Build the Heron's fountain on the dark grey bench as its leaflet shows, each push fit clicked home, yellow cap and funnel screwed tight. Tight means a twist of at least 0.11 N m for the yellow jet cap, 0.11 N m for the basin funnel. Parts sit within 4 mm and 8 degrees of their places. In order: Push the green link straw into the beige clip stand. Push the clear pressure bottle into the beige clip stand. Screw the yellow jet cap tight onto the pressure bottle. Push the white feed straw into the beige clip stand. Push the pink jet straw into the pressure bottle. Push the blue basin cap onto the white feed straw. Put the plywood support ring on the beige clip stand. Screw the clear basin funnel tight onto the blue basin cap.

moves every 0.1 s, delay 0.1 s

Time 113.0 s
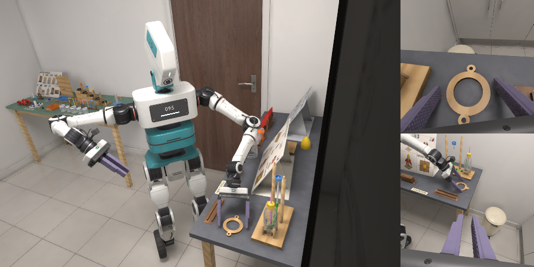C528 R402667493574565483478500403018e305634562 L512743480488576437402500518108e551670588

L500500500500500500493
hold
L500500500500500500493
hold
L500500500500500500493
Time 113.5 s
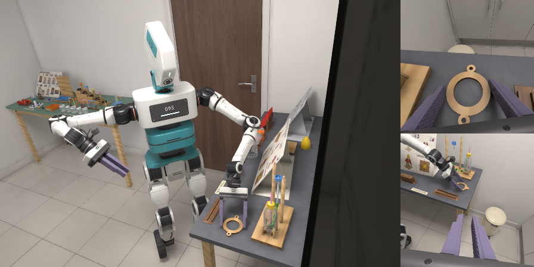C528 R402667493574565483478500403018e305634562 L512743480488576437402500518094e551670588

hold
L500500500500500500493
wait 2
L500486500
L501471500
L505460500498496499500
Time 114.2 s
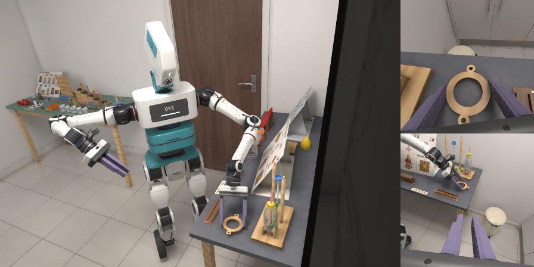C528 R402667493574565483478500403018e305634562 L513736480488576436402500518090e553667588

L509455501496491499500e511485506
L518454503495487499500e512485509
L525455505495486499500
L527456507496487499500
L526455507497489500500
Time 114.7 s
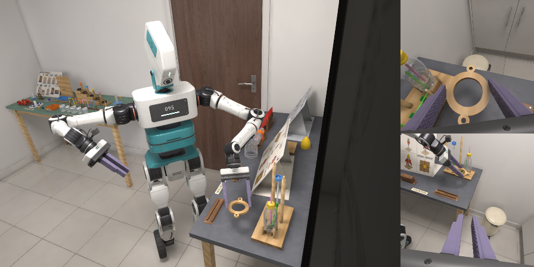C528 R402667493575564483478500402018e305634562 L523712483505571430400503496090e559660594

L524455506498490500500
L524455506499491500500
L525456506499492500500e508479506
L526457506500493501500
L528459505501494501500
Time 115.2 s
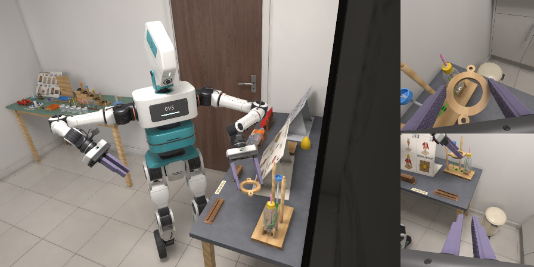C528 R402667493575564483478500403018e305634563 L535689486516569429402502481090e563652598

L531461504502494501500
L534463504502494501500
L537466504502494501500
L540474504503494501500
L541483504504494501500
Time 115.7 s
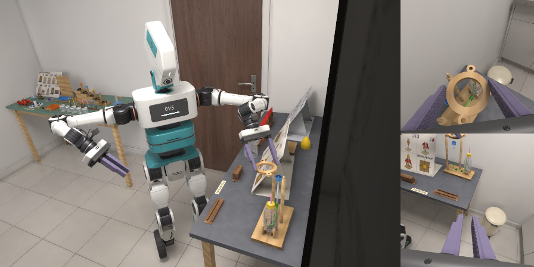C528 R402667493574564483478500403018e305634563 L556668490522572435405500469090e566641601

L533499503504495501500
L522511502504495501500
L511512501
hold
hold
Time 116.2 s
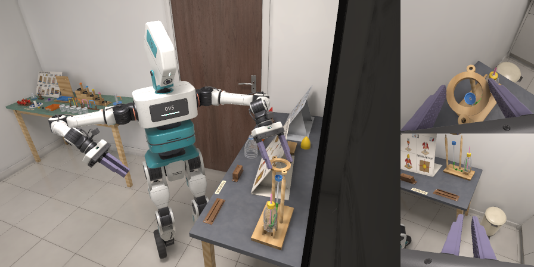C528 R402667493574565483478500403018e305634563 L566670491525576440407501463090e566641601

hold
L500505500
L500510500
L500511500499500501500
L500510500
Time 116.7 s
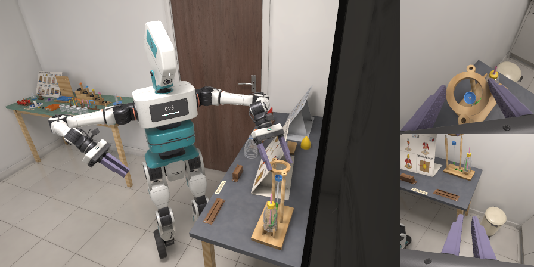C528 R402667493574565483478500403018e305634563 L566673491524576440407500463090e566642602

L501508500500500500500
L500508500
L499509500
L500508500
L500504500
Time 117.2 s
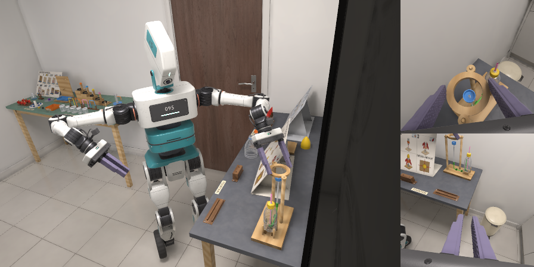C528 R402667493574565483478500403018e305634563 L566678491524576440407500463090e566644603

hold
hold
L500500500500500500514
hold
hold
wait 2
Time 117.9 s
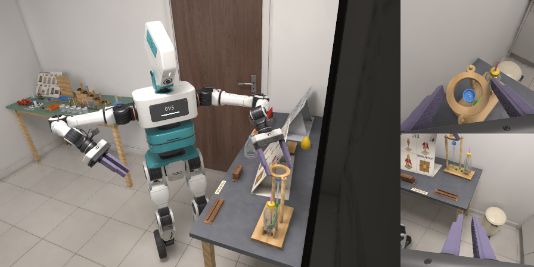C528 R402667493574565483478500403018e305634563 L566678491524576440407500463104e566644603

hold
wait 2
L497489509
L492477519500501500500
L487471524500504500500e506487516
L481474524501507499500e505486514
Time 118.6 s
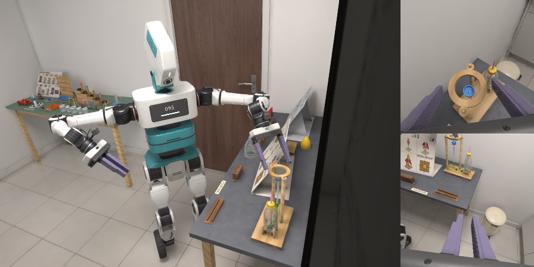C528 R402667493575564483478500403018e305634563 L563670498523576439406500465104e568641608

L468486521502511498500
L456500516502514498500
L451510510501514499500
L450516506501513500500
L451520504501513500500
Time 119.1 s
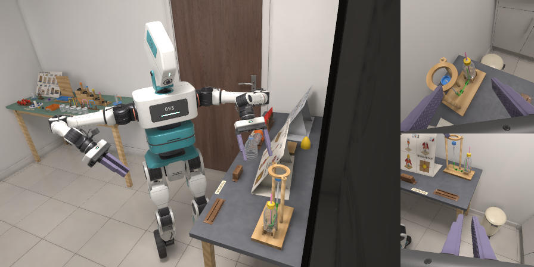C528 R402667493574565483478500403018e305634562 L540670505511576436401504488104e568640610

L451522503501514499500
L451522502501514500500
L451521502501514500500
L451521503501514501500
L450519503500514501500e492508483
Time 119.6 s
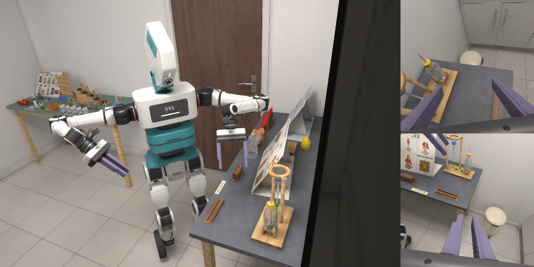C528 R402667493574565483478500403018e305634562 L513682505494578437401504514104e566646602

L450518503500513502500e491507482
L450517503500513502500
L450517503500513502500
L452516503500512502500
L460512502500509502500
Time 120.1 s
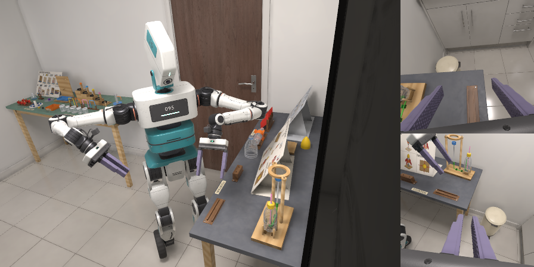C528 R402667493574565483478500403018e305634562 L488690506479577440407502536104e561650593

L469510501500507502500
L483505501500504501500
hold
L500500500
hold
L500500500
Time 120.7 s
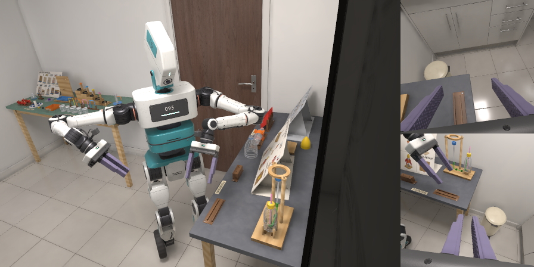C528 R402667493574565483478500403018e305634563 L476694506472577442410500543104e557654586

hold
B500500502
B500500507
B500500515
B500500523
R501500500 L501500500 B500500530
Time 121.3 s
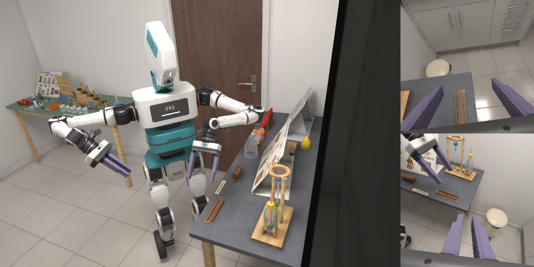C528 R406667492575564485481500402018e306634560 L480694507474577441409500540104e557654589

B500500537
R501500500 B500500544
B500500550
B500500556
B500500561
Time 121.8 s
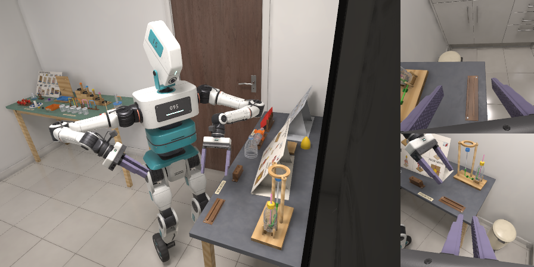C528 R430667490576565500500500400018e320634536 L500694518486577437403500523104e561654615

L501500501 B500500566
R501500500 B500500571
B500500575
B500500577
B500500579
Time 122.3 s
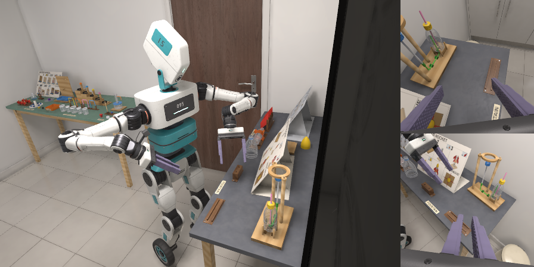C528 R466667494574565521527500404018e347634509 L525694541503577436400500495104e557654651

B500500581
B500500582
B500500582
B500500581
B500500580
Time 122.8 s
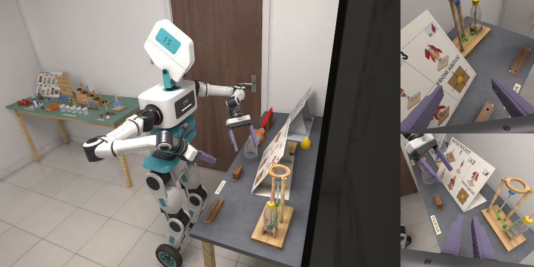C528 R503667511563565542556500417018e386634488 L544694574523577440407500464104e541654688

B500500578
B500500575
B500500571
B500500567
B500500562
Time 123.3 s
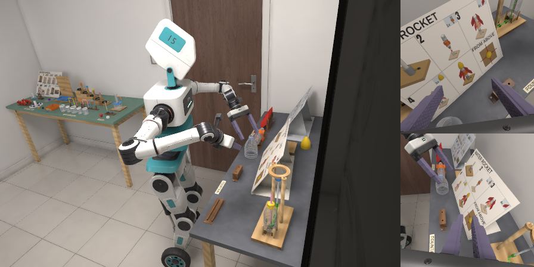C528 R530667536549565559577500436018e424634480 L552694608539577449420500440104e517654716

B500500557
L500500499 B500500551
B500500545
R499500499 B500500538
B500500531
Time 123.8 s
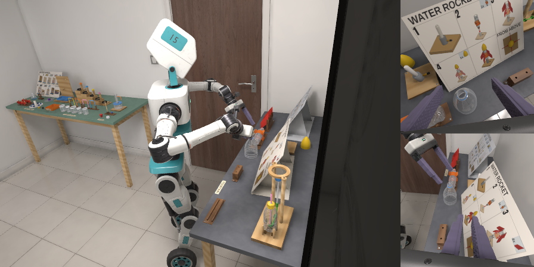C528 R543667554538565566587500450018e446634481 L552694629547577456432500427104e500654728

B500500524
B500500516
R500500499 L500500499 B500500508
hold
hold
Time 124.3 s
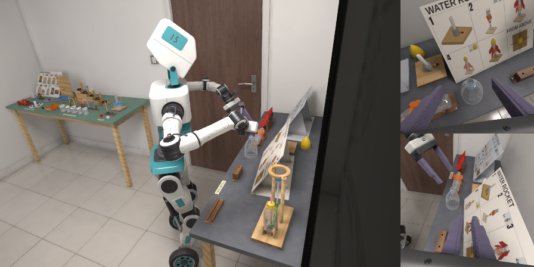C528 R547667561534565569590500456018e457634483 L551694636550577460437500422104e491654733

hold
hold
L500511498500501500460
L500522497500501500460
L501524496500501500460
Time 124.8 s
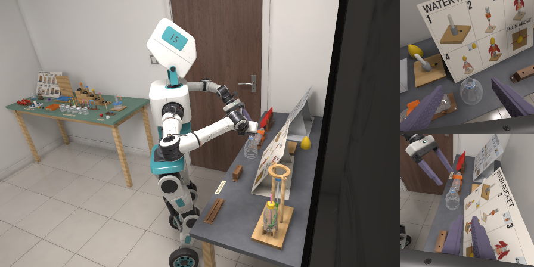C528 R547667561534565569590500456018e457634483 L551698636549577459436500423104e491657732

L502520496
L501511498500501500460
L500503499500501500473
L500500500500500500500
hold
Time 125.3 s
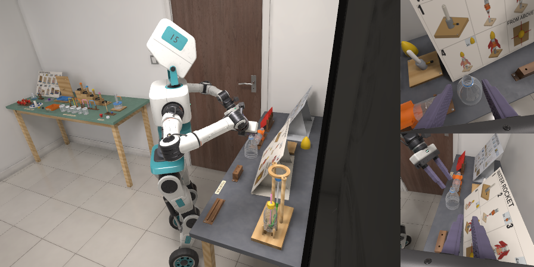C528 R547667561534565569590500456018e457634483 L552704635549577459435500424054e491660732

hold
hold
L506509495
L511517490500500500488
L511518489
L509514491
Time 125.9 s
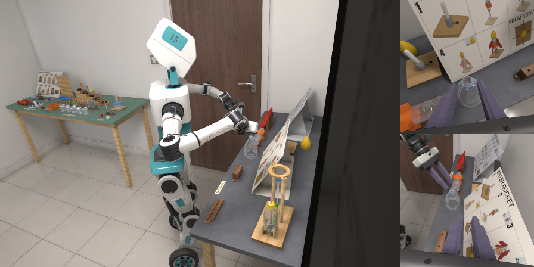C528 R547667561534565568590500456018e457634483 L555709632549577459435500424042e493663728

L508512493
L506510494
L504506497
L501502499
hold
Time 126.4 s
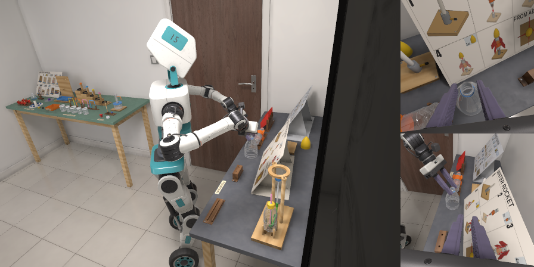C528 R547667561534565569590500456018e457634483 L559714629549577459435500424042e494665725

hold
L500500500500500500497
hold
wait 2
L500500500500500500497
hold
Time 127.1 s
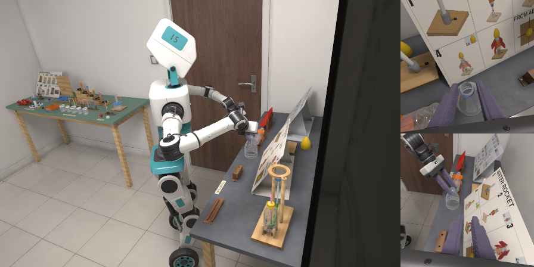C528 R547667561534565569590500456018e457634483 L558714629549577459435500424036e494665725

L500500501500500500497
hold
L500500500500500500497
hold
L500500499500500500497
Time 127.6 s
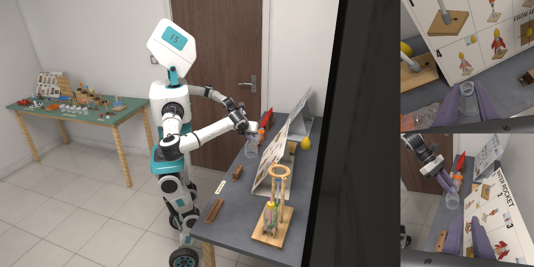C528 R547667561534565569590500456018e457634483 L558714629549577459435500424031e494665725

hold
hold
hold
R498494509504498500500 L500484500499500500500
R496489518508496501540 L500469501497500500500e502485507
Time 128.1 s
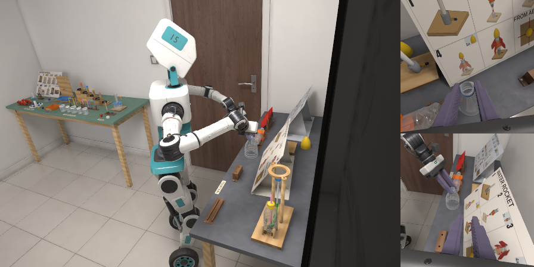C528 R546666563533563570590501457018e457634483 L558711629549576458435500424030e494664725

R494484523510495501540 L498469504491502500500e491487519
R493482524511495500540 L496476508485504500500
R495487523510495500540 L492481515482505501500
R498494519508496501540 L489484520482505502500
R500498510505498501540 L487486523482504502500
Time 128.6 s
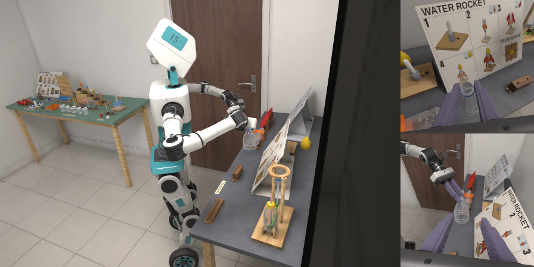C528 R543660574525550583594510466079e461635483 L555698635545563437431480431030e482660739

R500500503502499500527 L484487524481504503500
L482489524481503505500
L482491523482502506500
R500500500 L481493519483502506500
L481493515482502507500
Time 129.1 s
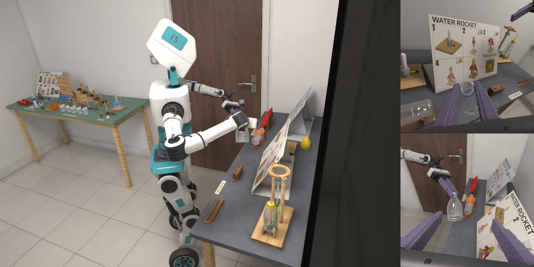C528 R543659575524548584594511467106e461635483 L545692647538540417431453445030e460660750

L482493511482502507500
L483494507482501507500
L485494503483500508500
L487494499483500509500
L489495495483500509500
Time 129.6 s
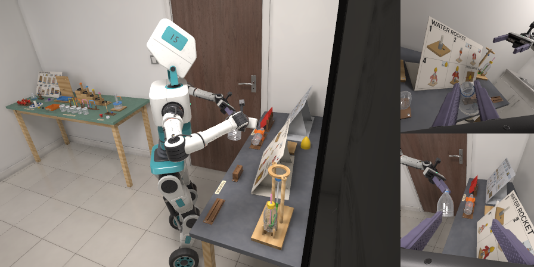C528 R543659575524548584594510467106e461635483 L536689651534516407439429466030e449666751

L492496492483499508500
L495495488483499508500
L497495485483499508500
L500494482483499508500
L502494479483499508500
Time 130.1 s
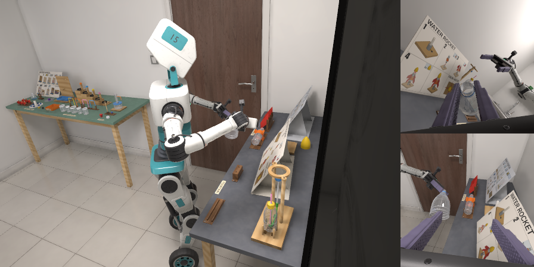C528 R543659575524548584594510467106e461635483 L534686644535489407451413491030e447679744

L505494475483498507500
L508493473483498507500
L512492470482499507500
L514492468482500506500
L516492466482500505500
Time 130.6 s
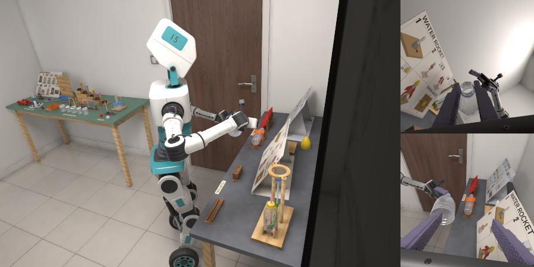C528 R543659575524549584594510467106e461635483 L540682629539463416461410522030e451698726

L519491464483500505500
L521490462483501504500
L522490462483501503500
L520492467485501502500
L516493474489501502500
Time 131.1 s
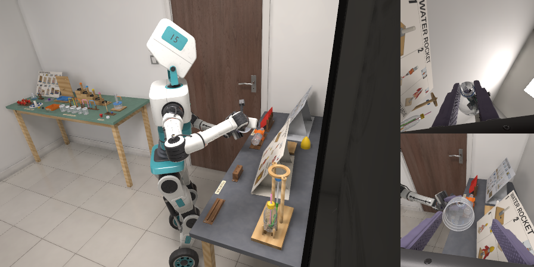C528 R543659575524549584594510467106e461635483 L551677609540439431466421551030e462709696

L509496485494501501500
hold
hold
hold
R503505509500501500490
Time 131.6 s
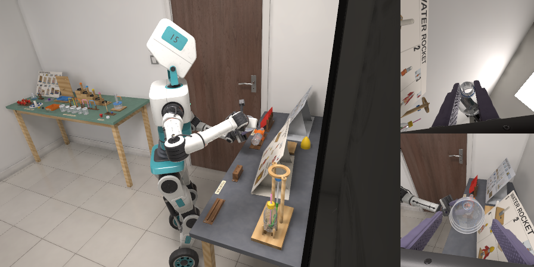C528 R543659575524548584594510467106e461635483 L554676605540436434467423555030e465709690

R506510518
R507512520
R506511518
R505510517
R505509516
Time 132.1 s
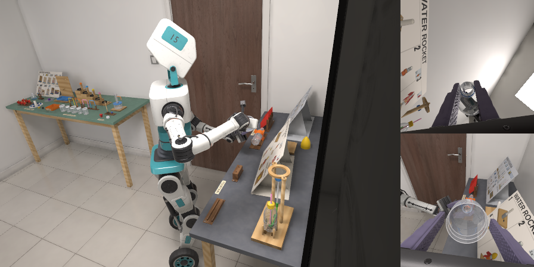C528 R546665585525548584594511466096e469638484 L554676605540436434467423555030e465709690

R503505510
R501502503
hold
hold
R500500500500500500497
hold
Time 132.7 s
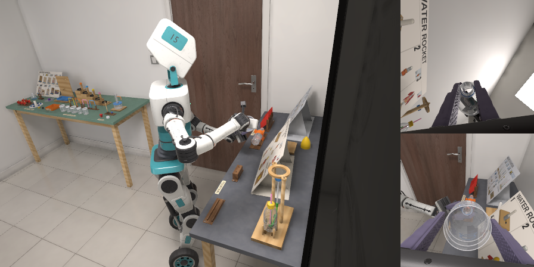C528 R547667588525548584594510466096e471639485 L554676605540436434467423555030e465709690

hold
hold
hold
R501500500500500500497
hold
R500500500500500500497
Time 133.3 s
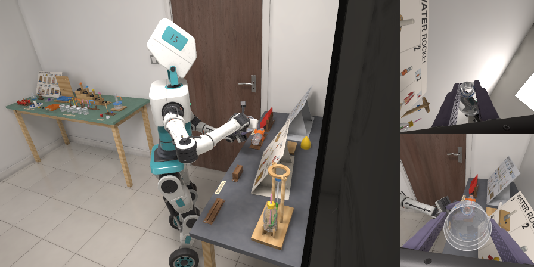C528 R547667588525548584594511466090e471639485 L554676605540436434467423555030e465709690

hold
R500500500500500500497
hold
R500500500500500500497
hold
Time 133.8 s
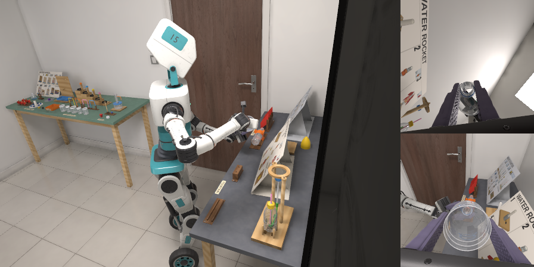C528 R547667588525548584594511466082e471639485 L554676605540436434467423555030e465709690

R500500500500500500497
hold
hold
R500500500500500500497
hold
hold
L500500500500500500525
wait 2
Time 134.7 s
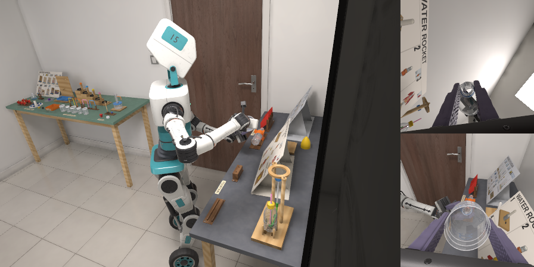C528 R547667588525548584593510466079e471639485 L554676605540436434467423555029e465709690

hold
hold
hold
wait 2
R498490485500498500500 L493512513
R500481470500496500500 L486524526e485502519
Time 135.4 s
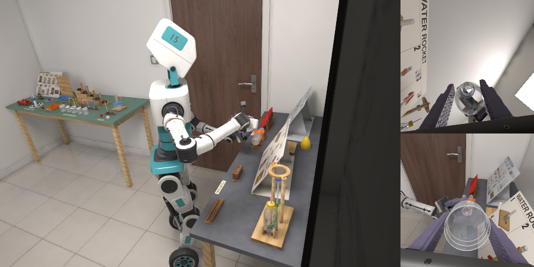C528 R547666587524549584594511467079e470639485 L553677606539436434467423555054e463709691

R515478468499494500500 L480529532504498499500e479501527
R533481473498492501500 L476526533508496496500e475500532
R544484479497492501500 L473515533511495494500
R548487482496493500500 L471503533514495492500
R548486481494494498500e552495526 L473493534515495491500
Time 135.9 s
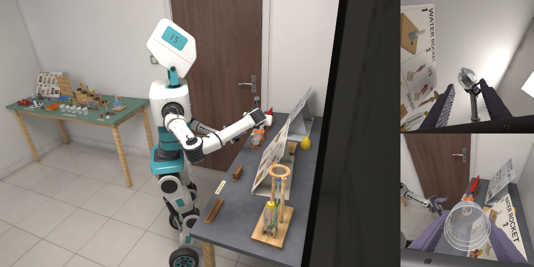C528 R562656572513551585597510478080e488641492 L540688623541443428459418541054e448707711

R547487478492495498500 L479489536515495491500
R542487473490496498500 L486488536515496492500
R535488469489496497500 L491489535514496492500
R525487461486497496500 L495489536514496492500
R514487452483498496500 L498490537515496492500
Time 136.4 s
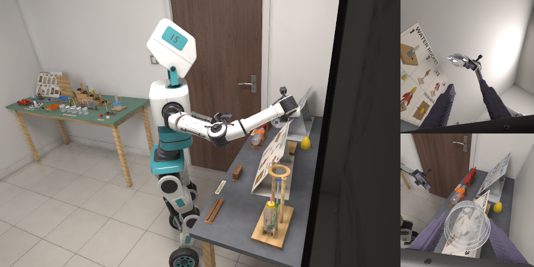C528 R584649558508564577599503487079e510630510 L530683642541461418445417512054e436693734

R502487446481499497500 L500490537516497492500
R493490444480500498500 L502491537516497493500
R486493444480501498500 L503492535516497493500
R481495444480502499500 L505492533516497492500e497459523
R478496445480503501500 L505493531517497493500
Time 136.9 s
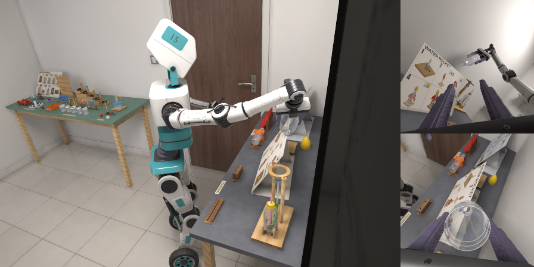C528 R583643529512585551599493489080e508616513 L531678663543484411435426482054e432671749

R476498447481504503500 L505494530517497493500
R476501452482505504500 L505495528517498493500
R477504456483506505500 L505495527517498494500
R480506466485507506500e486496489 L505495523515498495500e500459507
R485508477488506506500e490496493 L503496516513500496500e497480503
